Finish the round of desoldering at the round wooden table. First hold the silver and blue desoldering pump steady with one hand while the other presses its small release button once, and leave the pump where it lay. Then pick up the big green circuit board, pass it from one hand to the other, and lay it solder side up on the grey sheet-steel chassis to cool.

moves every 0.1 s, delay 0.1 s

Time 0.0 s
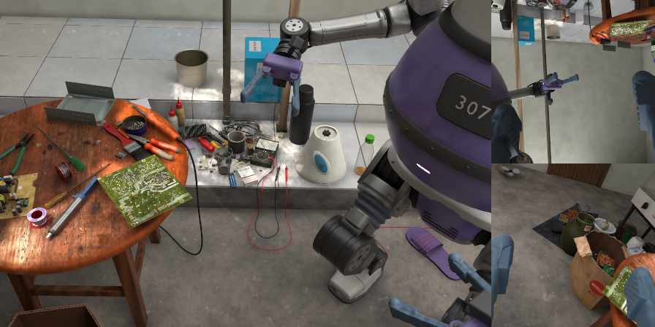C544 R517653456470527408405492529100e611623512 L567646343458540581417519447100e664634330

hold
R500502500 L500502500
R500507500e500507500 L500508500e500507500
R500515500e500516500 L500515500e500516500
R500521500e500521500 L500521500e500521500
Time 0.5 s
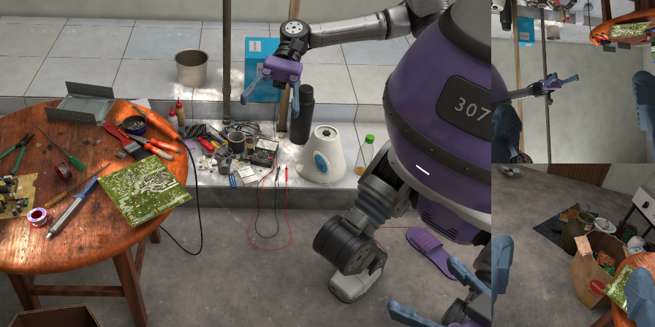C544 R517656457470527408405492529100e611624512 L567649343458540581417519447100e664635330

R500525500e499522499 L500525500e500522501
R500525500e499522499 L500525500e500521501
R500522500e500521500 L500521500e500520500
R500519500e500520500 L500519500e500520500
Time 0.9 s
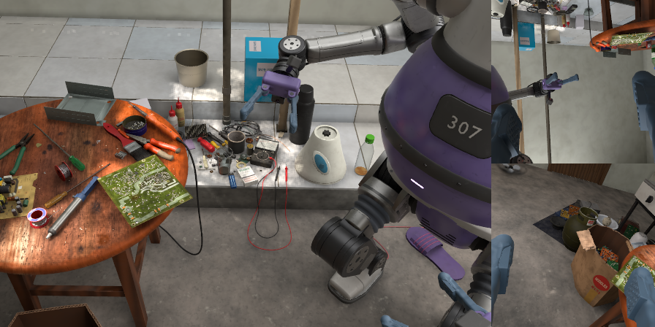C544 R517666457470527408405492529100e611634511 L567659343458540581417519448100e664645330

R500519500e500520500 L500519500e500520500
R500520500e500520500 L500521500e500520500
R500521500e500520500 L500521500e500520500
R500520500e500520500 L500520500e500520500
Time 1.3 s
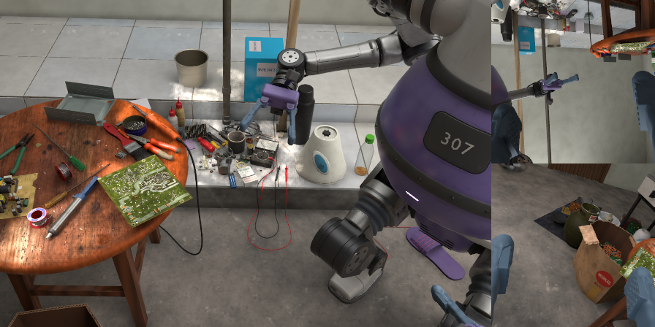C544 R517675457470527408405492529100e611642511 L567668343458540581417519448100e664654330

R500519500e500520500 L500519500e500520500
R500517500e500519501 L500517500e500520499
R500513500e501518502 L500513500e500519498
R500507500e501511502 L500507500e500511498
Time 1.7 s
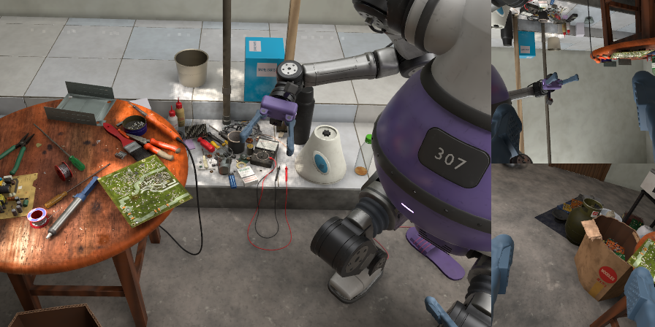C544 R517683457470527408405492529100e611651511 L567676343458540581417519448100e664663330

Le500503499
hold
hold
hold
R487502498502501499495 L493501505498500502497
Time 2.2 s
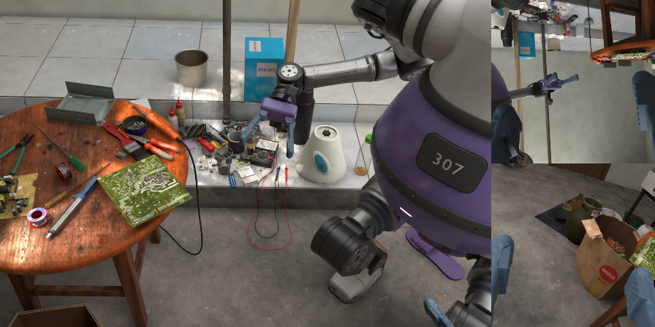C544 R517684457470527408405492529100e612654512 L567677343458540581417519447100e664665330

R474504496504501498487 L485501511495501504491
R462505494505502497500 L478502517493502507500
R455506494506503496492 L474502521492501508491
R452507493507503496500 L471503524491501509500
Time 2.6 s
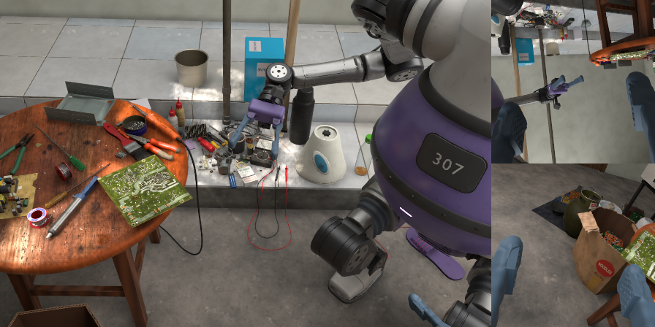C544 R506686455470532410405494530087e602657515 L562678348457543579415511448091e660666331

R451507493508503497492 L470503524490501509494
R451506493508503497500 L470503523490502509500
R451506493507503496492 L470502523490502510495
R451507493507503496500 L470502523490501510500
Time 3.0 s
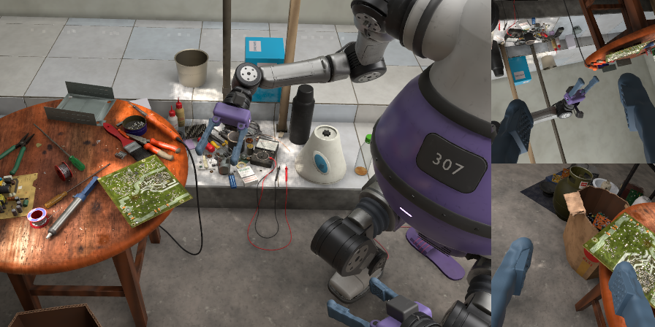C544 R485688452468543416406495533071e580662520 L549679358452547574414492450079e652668335

R451507493508503496492 L471502523490501509494
R452507493508503496500 L471503523490501509500
R452506494508503496492 L470503523491501509494
R452506494508503497500 L470503523491502509500
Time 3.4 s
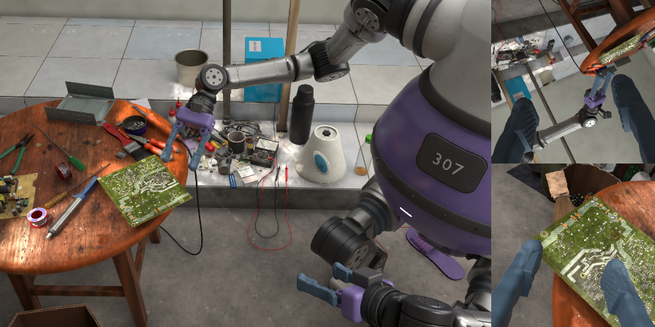C544 R463691449469554422407498536055e556662519 L536680369447551568415472455068e643669340

R452507493507503497492 L471502523490502510494
R452507493507503496500 L471502523490501510500
R452507493508503496492 L471503523490501509494
R452507493508503496500 L471502523490501509500
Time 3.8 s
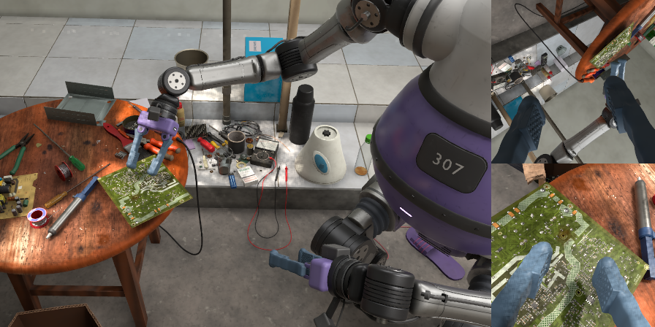C544 R442694446469564430408499540039e534658513 L522681379441552562420454462056e633669345

R455506493507503497500 L473502522491501509500
R473503496 L483501514495501505500e488494501
R492501498 Le496492487
R499501499501500500490 L499500500500500500494e499492483
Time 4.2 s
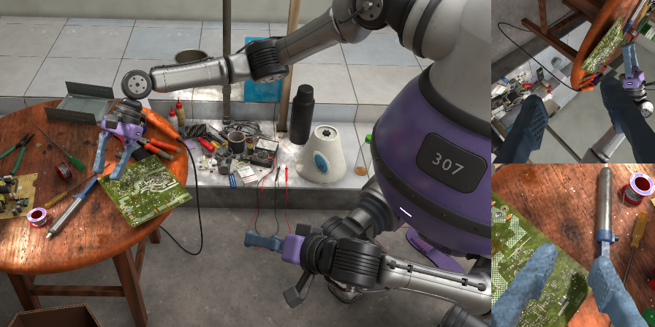C544 R424696444470571437410500543031e517653502 L512682388437552557425441470050e625667350

R487503497502501499500 L494501505498500502500e495494492
R471505495504502497500 L485501512495500505500
R469504495505502497500 L483501513495501505500
R477502497 L488501509496501504500
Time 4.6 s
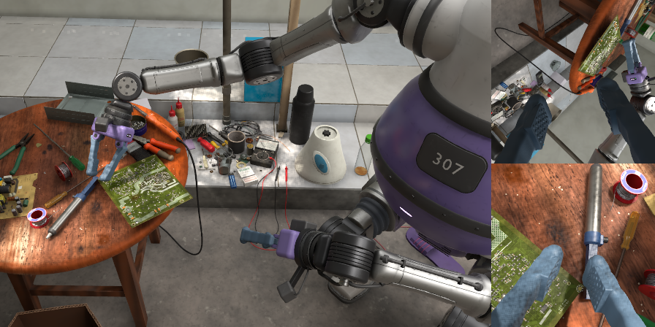C544 R420697443470573439410500544021e511650496 L510682390435552556426438472044e623664347

R488502498502501500500 L494500505
R496501499
hold
L500500500
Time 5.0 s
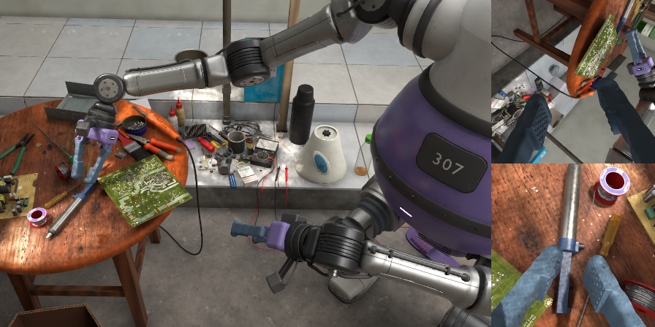C544 R411698442471576443411500545021e506647489 L505682393433551554429434476044e620664349

hold
R500506498500498500500
R500512495500496500500
R501516494500496500500
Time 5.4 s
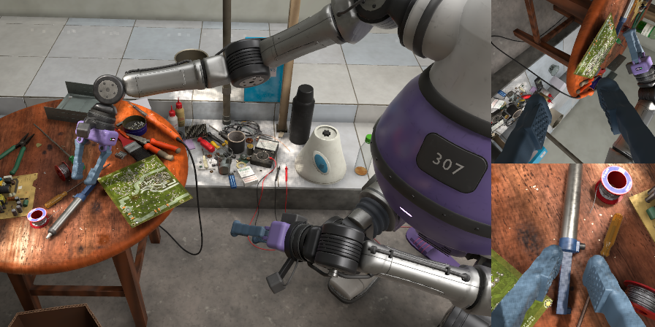C544 R411700442472577442410500544021e505646488 L505682393433551554429434476044e620664349

R500515496
R499512498
R500510499
R500507499
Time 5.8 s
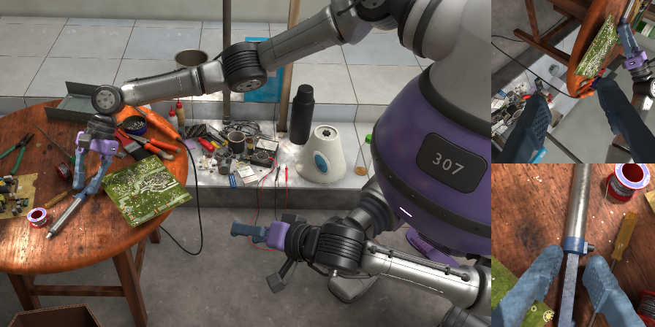C544 R411706440473576441409500541021e504646483 L505682393433551554429434476044e620664349

R500504500
hold
hold
R500501500500500499479
hold
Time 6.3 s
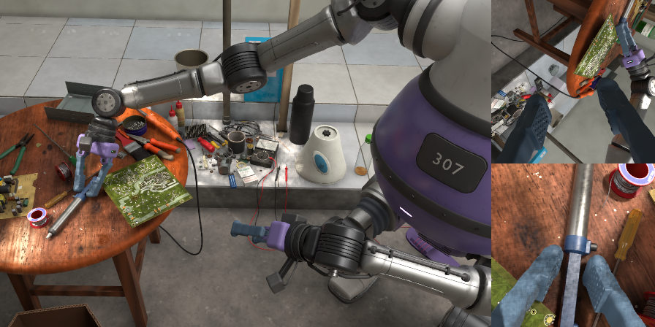C544 R411707440473576441409500541021e503646482 L505682393433551554429434476044e620664349

hold
hold
R500500500
hold
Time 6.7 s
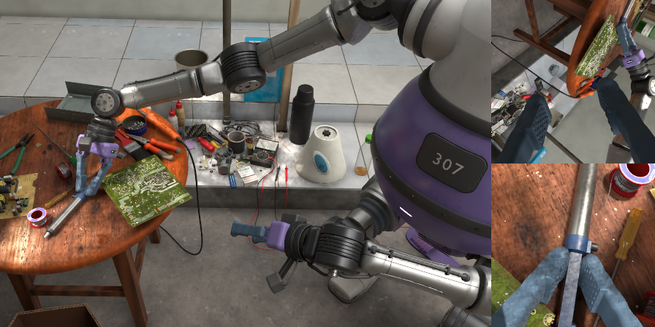C544 R411707440474577441409500541009e503645481 L505682393433551554429434476044e620664349

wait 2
R499489501
R499477501500499501500
R504472498500498502500
R513475494500497504500
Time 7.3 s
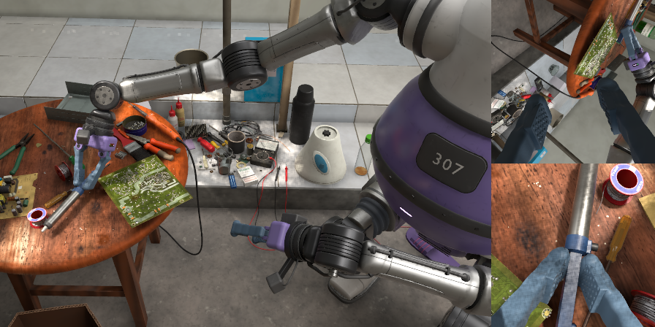C544 R411701440473577441409499541009e503646484 L505682393433551554429434476044e620664349

R526484489499495507500
R539492484499492509500
R545496482499491510500
R546495481498490511500
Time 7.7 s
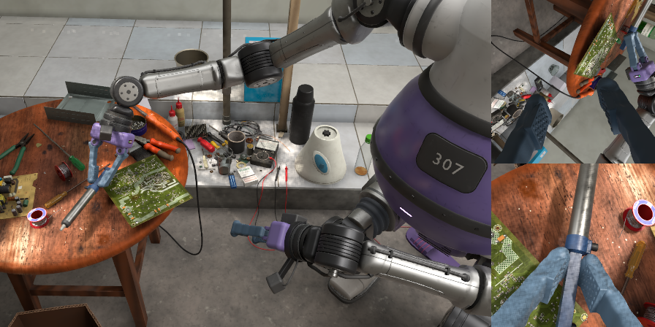C544 R424695435470574439406489533009e513652496 L505682393433551554429434476044e620664349

R547495481498490511500
R547496481499490511500e529509522
R546496481499490511500e528507519
R546496481499490511500e528507515
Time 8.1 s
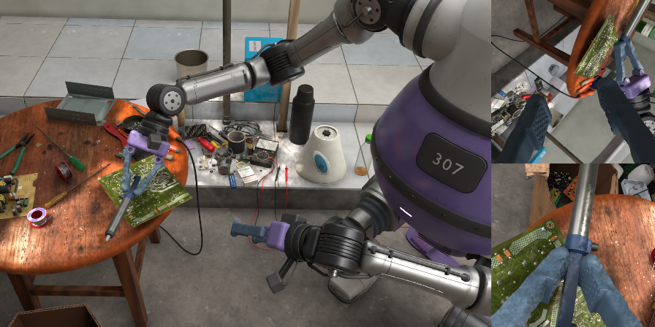C544 R442693427467568435406475521009e527658507 L505682393433551554429434476044e620664349

R546495481499490511500e528507513
R546496481499491511500e527507511
R546496481499491511500
R546495481499490512500
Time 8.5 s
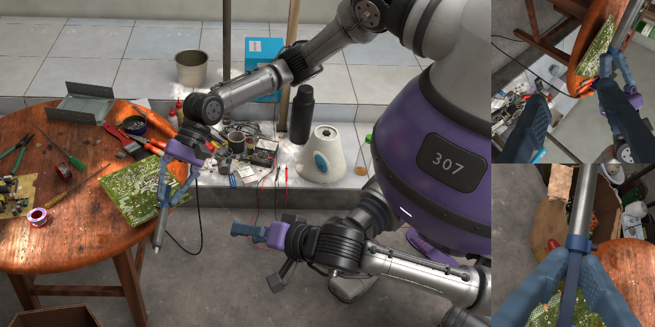C544 R465691418465561429410457507009e540661513 L505682393433551554429434476044e620663349

R546495482499490511500
R546496482499491511500
R543496483499491510500
R539496484499492509500
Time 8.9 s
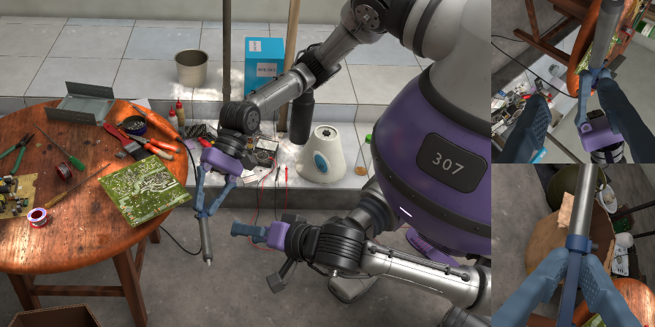C544 R485689410466554423419442495009e551664515 L505682393433551554429434476044e620664349

R529498488499494507500
R520499492499496504500
R510499496
hold
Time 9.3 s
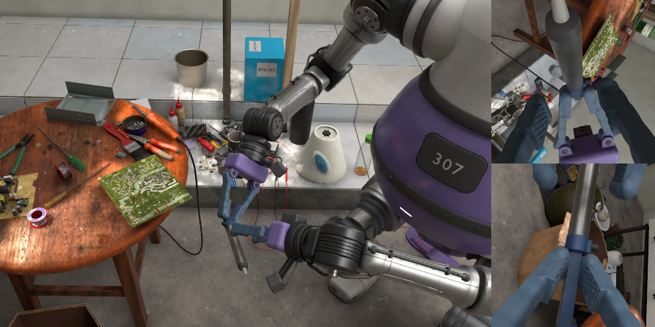C544 R496688405467551420425435489009e559665516 L505682393433551554429434476044e620664349

R500500500500500500500
hold
hold
Le499496492
Le498492485
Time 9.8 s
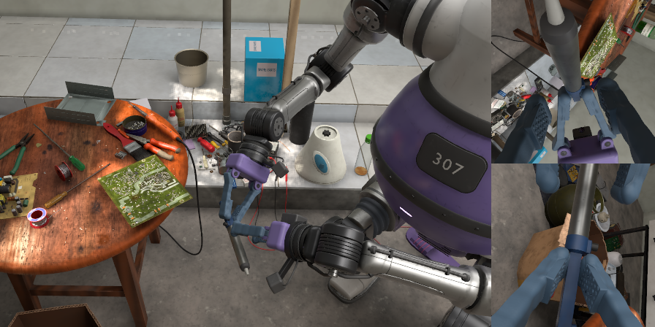C544 R496688405467551420425435489009e559665515 L505682393433551554429434476044e620664349

L499500500e497490484
L494503504498502500500e490489493
L487507508495505500500
L485509510495506499500
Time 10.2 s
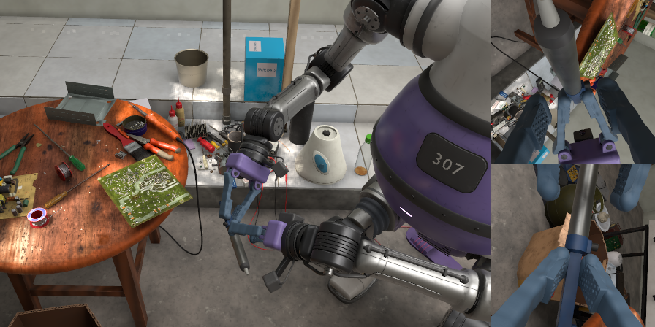C544 R496688405467551420425435489009e559665516 L503683394434552554429433479044e618660344

L486510509496504499500
L489508508
L492507507e491495505
L494505505e493494500
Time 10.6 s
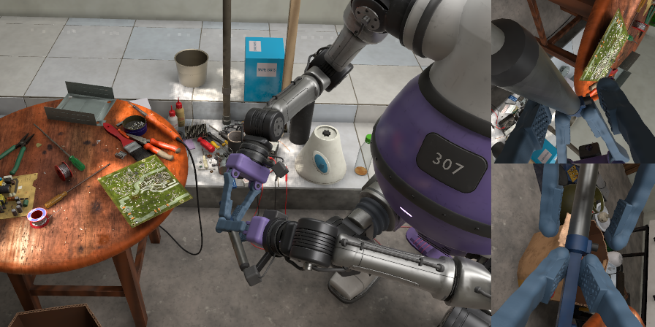C544 R496688405467551420425435489009e559665515 L497687398438556555427433486044e610656348

L496503503e495494498
hold
hold
L500500500500500500468
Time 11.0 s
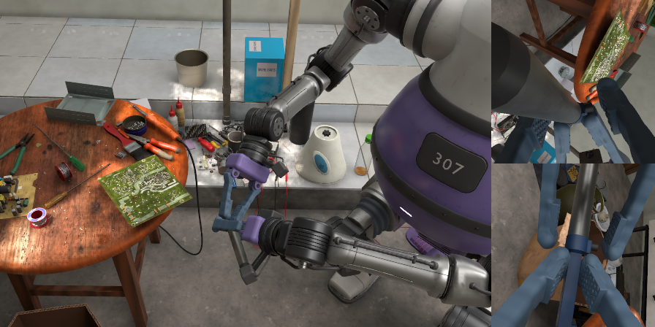C544 R496688405467551420425435489009e559665515 L496688400437556555427433485044e608654348

hold
hold
hold
hold
hold
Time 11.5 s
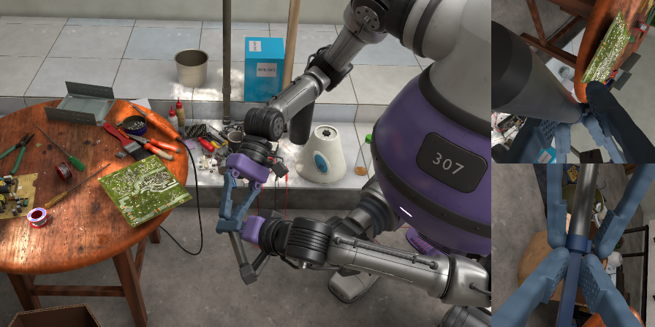C544 R496688405467551420425435489009e559665515 L496688400437556555427433486025e608654348

hold
hold
L500500500500500500519
hold
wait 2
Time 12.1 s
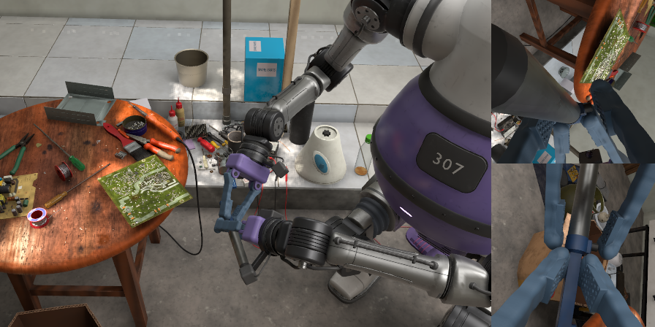C544 R497688405467551420425435489009e559665516 L496688400437556555428433486034e608654348

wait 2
L502499498
L505495495
R496500502 L509492492
R485501506500503497500 L512490490
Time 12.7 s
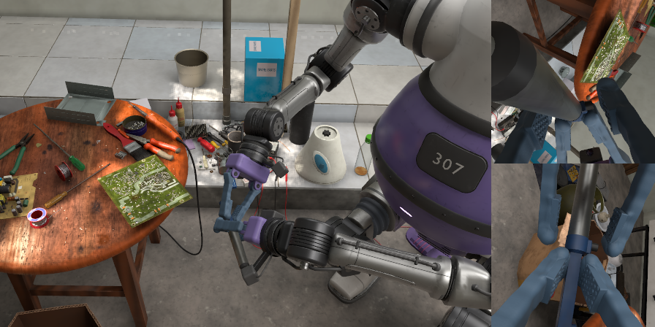C544 R496688405467551420425435489009e559665515 L497688399437556555427433485044e609654347

R472503511500505493500e481496502 L512488489500500501500
R461504515501507490500e474493502 L511488489499500503500
R454504518501508489500 L509489490498499505496
R453504519501509489500 L505490493498499507500
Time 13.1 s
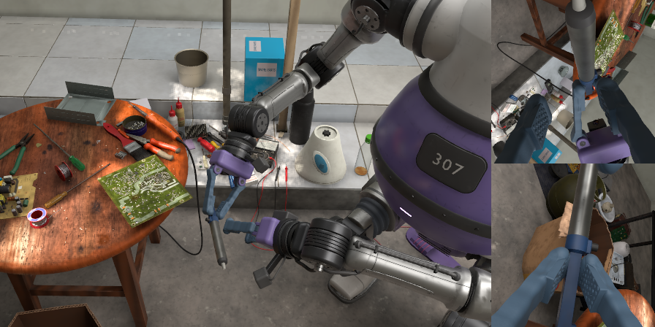C544 R485689410467554423419442494009e552663516 L502683394436555554429431486044e614655341

R453504519501509489500 L502493495498498509500
R453504519501509489500 L500494496498498510500
R453504519501509489500 L499494497497498510500
R453504519501510489500 L498494497497498510500
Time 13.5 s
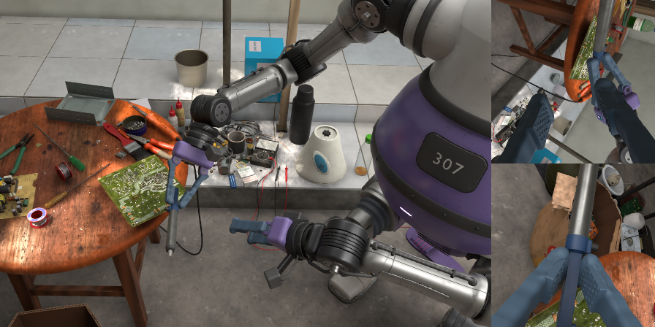C544 R465691418467561428410457505009e540660514 L503679391428548551439422487040e619657339

R453504518501510489500 L499495497497498510500
R454505518501509489500 L499494497497498511500
R454504519501509488500 L499495497497498511500
R453504519501509489500 L499495497497498510500e507505500
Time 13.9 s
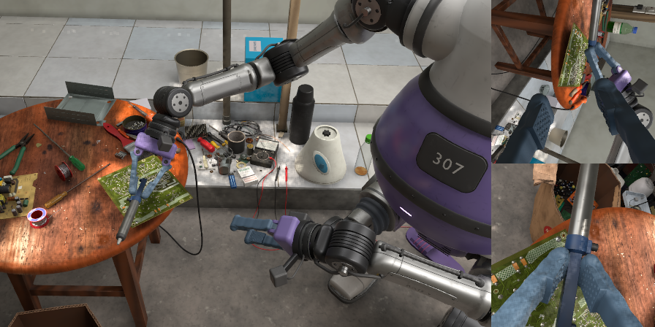C544 R444693426469567433405473517009e528658508 L503676390420538546452413489040e623660339

R453504519501509489500 L499494497497497510500e507505501
R454504519502509489500 L499494497497497510500e507506503
R457504518502509490500 L499494497497498511500e507506504
R464505515501508492500 L499494497497498511500
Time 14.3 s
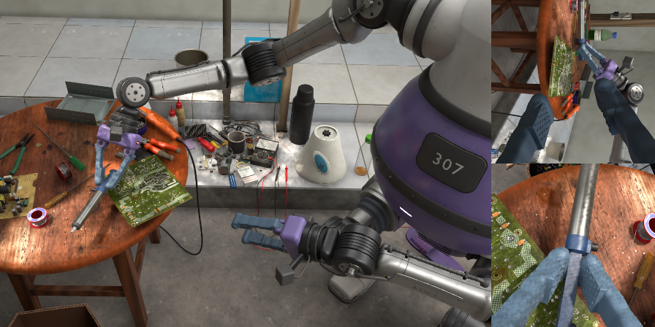C544 R424695435473573437405490530009e514652497 L502674389413527542466406492040e626663340

R472506511501506494500 L499494497497498510500
R482511507501504496500 L499494497497498510500
R491515504501502498500 L500495497497498510500
R497518502 L500495497497498510500
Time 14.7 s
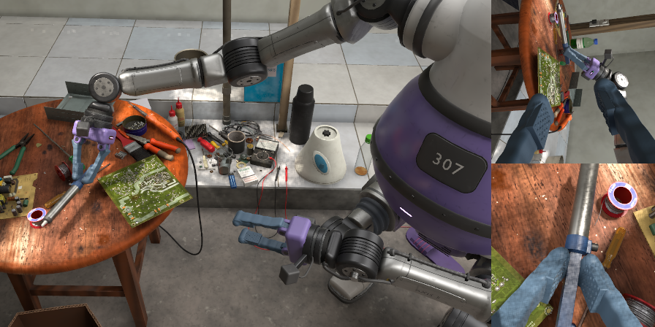C544 R411698440475576440407500538009e503644486 L502671387409515538482402495040e628665341

R501518500 L499495497498498509500
R502516499 L499496498498498507500
R501511500 L500496499498499506500
R501507500 L500497498499499505500
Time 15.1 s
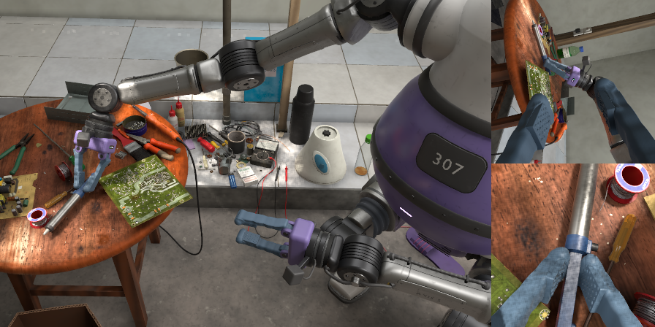C544 R411705440475577441408500538009e502644482 L502669386406504535495400499040e630666342

R500504499
L500499500500500501500
hold
hold
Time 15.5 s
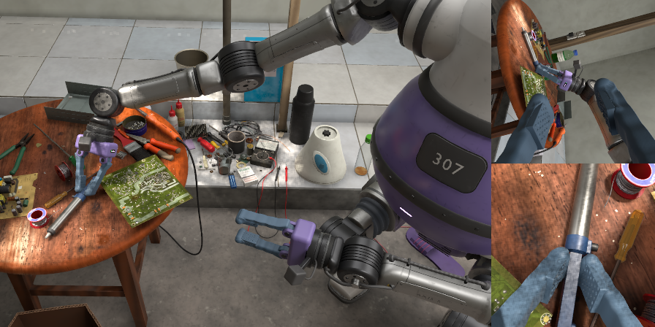C544 R411707440475577441408500538009e502644480 L502668386406500534500400500040e630666342

R500500500500500500512
hold
hold
hold
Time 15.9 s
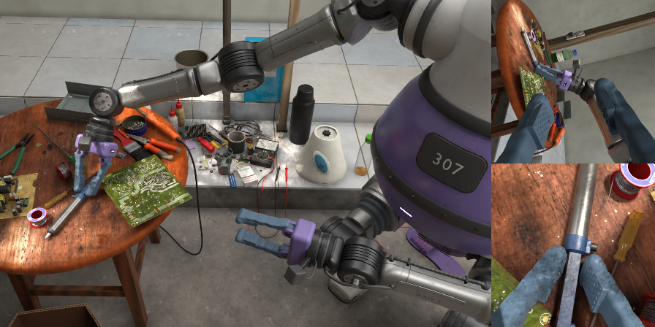C544 R411707440475577441408500539021e502644480 L502668386406500534500400500040e630666342

R501500500
R501491501
R501479503
R504472503501500502500 L500500500
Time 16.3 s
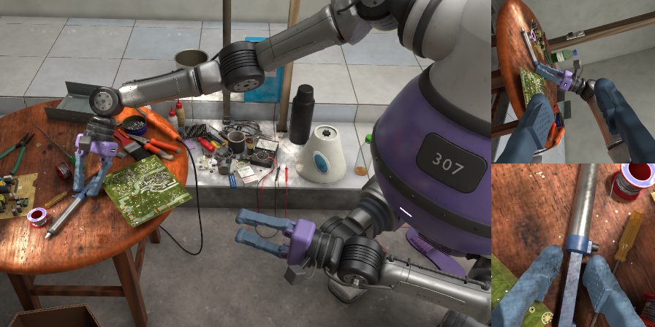C544 R411706440475577441408500538021e502645482 L502668386406500534500400500040e630666342

R509472503501499505500
R516481502502498509500e521510537
R522492501504498513500
R526498499504497516500
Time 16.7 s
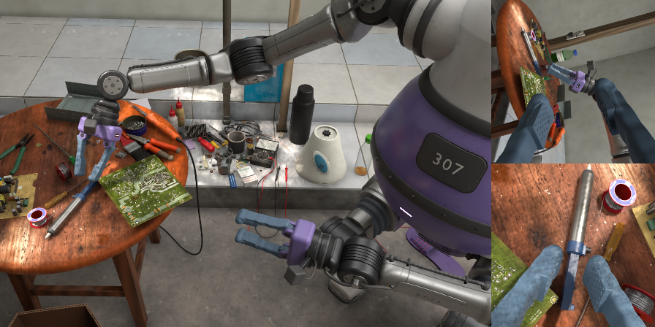C544 R415695441470576443408491537021e509648495 L502668386406500534500400500040e630666342

R527499499504496517500
R526499499504497517500
R526499499505497517500
R526499499505497517500
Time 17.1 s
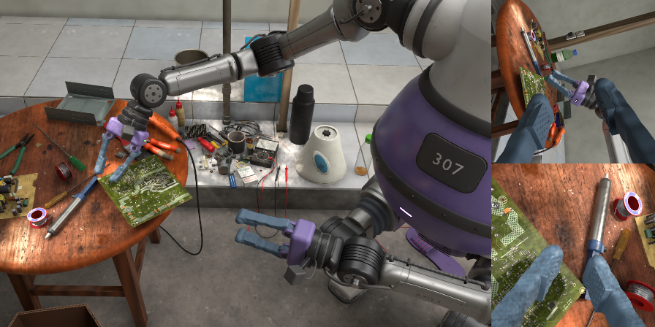C544 R427694441453571447412466532021e522653509 L502668386406500534500400500040e630666342

R525499499504497517500
R525500499504497516500
R524499499505497517500
R524499499505497517500
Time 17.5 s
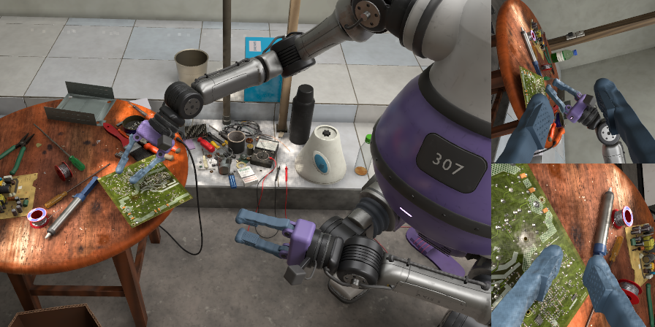C544 R438694441439561449422442525021e536657516 L502668386406500534500400500040e630666342

R525499499505497517500
R525499500505497517500
R525499500505497517500
R525499499504497517500
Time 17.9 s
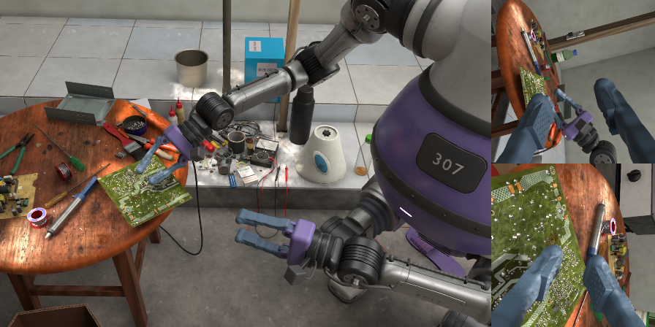C544 R449693441427547450439422516021e553663516 L502668386406500534500400500040e630666342

R525499499504497517500
R526499499505497517500
R526499500505497517500
R527498499504497517500
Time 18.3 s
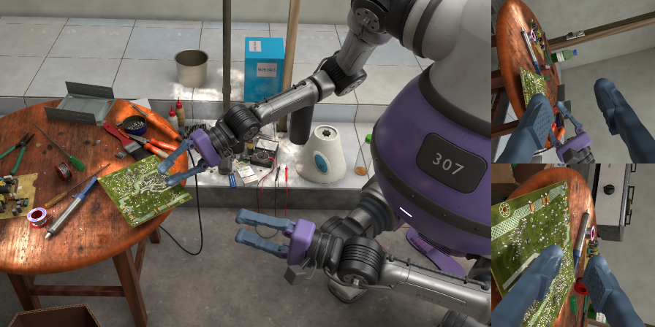C544 R460693440419531450460408507021e571667513 L502668386406500534500400500040e630666342

R527499499504498517500
R526501500505498516500
R524504500504497514500
R518510500502498509500
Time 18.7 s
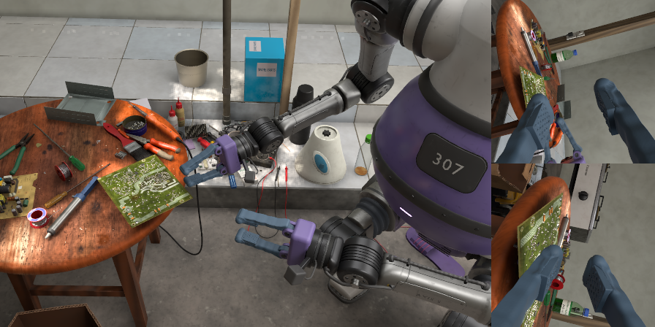C544 R472692440415514449485401499021e587668508 L502668386406500534500400500040e630666342

R510515500501499505500
R504512500
hold
hold
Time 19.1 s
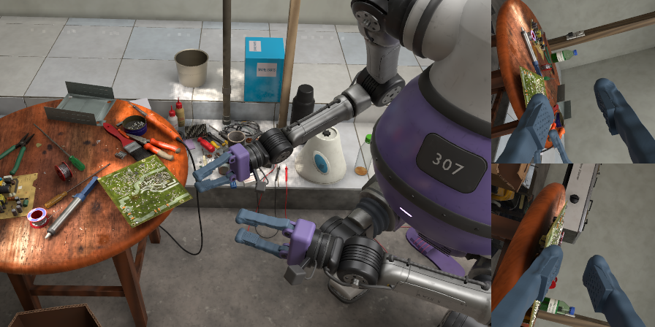C544 R477697440415507447494400496021e591669505 L502668386406500534500400500040e630666342

R498511499
R496521498
R492520495
R488513492
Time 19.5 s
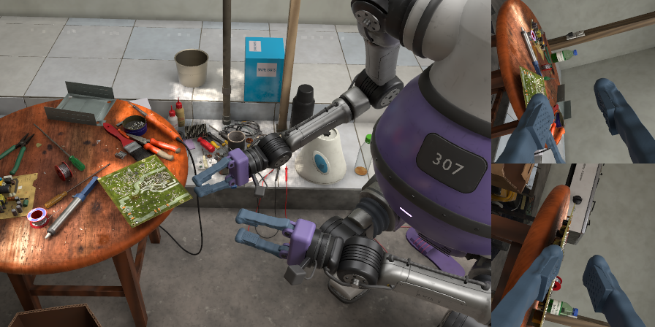C544 R476702440416507447494400496021e590670503 L502668386406500534500400500040e630666342

R485506490e487508488
R484502490
R486500492
R489500493
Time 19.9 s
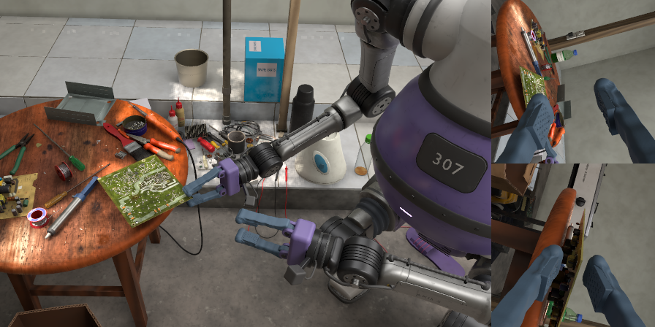C544 R470705436416507447494400497021e584673499 L502668386406500534500400500040e630666342

R492500495
R496500497
hold
hold
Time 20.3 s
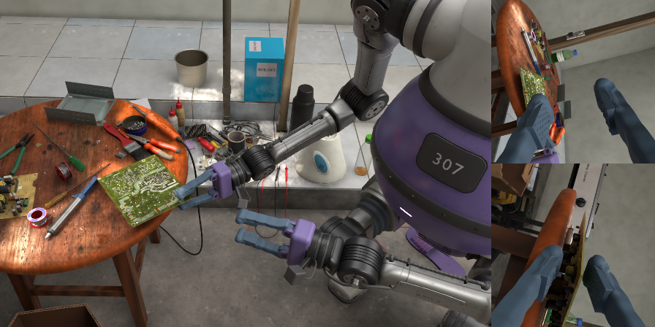C544 R467705433416507447494400496021e581674497 L502668386406500534500400500040e630666342

R500500500500500500479
hold
hold
hold
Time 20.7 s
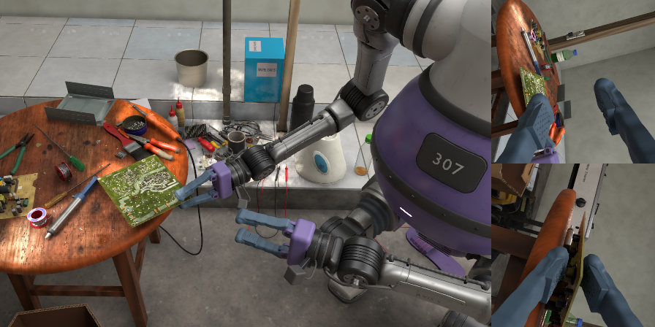C544 R467705433416507447494400496012e581674497 L502668386406500534500400500040e630666342

hold
hold
R501487499499500503500
R503475496497498505500
R509470488497494504500
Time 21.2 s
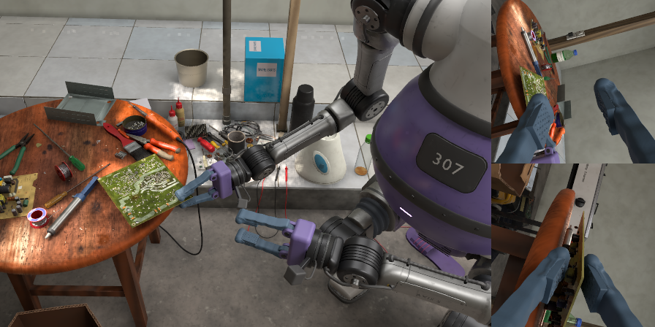C544 R467703433415506447495400497009e581674497 L502668386406500534500400500040e630666342

R516470481498491503500
R521472475499488502500
R523474472500487501500
R524475471500486501500
